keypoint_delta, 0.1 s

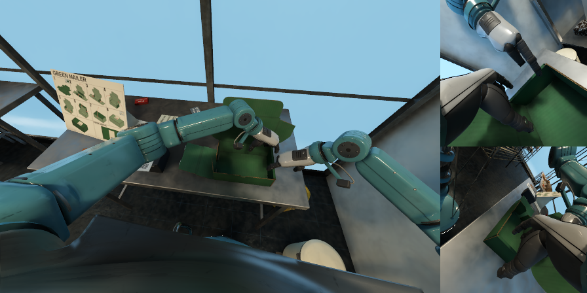R 230 485 261, 6 98 20, -98 3 17, 51, tips 11 -2 124, 21 96 126, 4 33 71. L 174 482 344, 6 99 15, -99 4 12, 61, tips 16 5 125, 15 -98 126, 6 -44 74. Base. Head 11 53. Camera 596, 0 80 60, 100 0 0

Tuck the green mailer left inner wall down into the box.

R493500504504500498495500499t500500500i500500500m500500500 L449488498504503481496501497t500500500i500500500m500500500 B500500500
